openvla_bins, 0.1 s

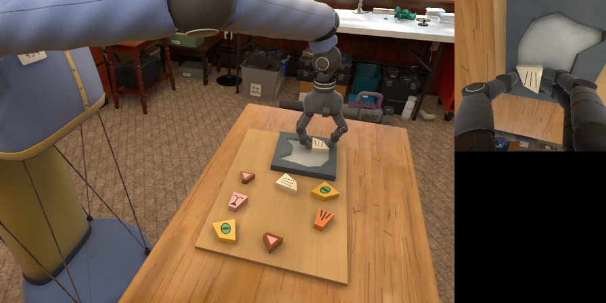R 293 -34 1020, 9 82 57, -98 -4 22, 46, tips 0 -35 176, 15 33 178, -15 34 178. Base. Camera 1393, 0 -81 -58

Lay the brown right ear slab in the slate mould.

128 121 123 128 128 127 79 128 128 128 128 128 128 128 128 128 128 128 128
